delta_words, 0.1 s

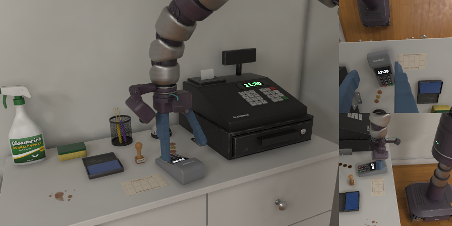R -20 399 810, -1 100 0, -87 0 -50, 110. Camera 480, -1 32 95, 100 4 0

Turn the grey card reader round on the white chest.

R right 1 down 33 away 7 tipaway 0
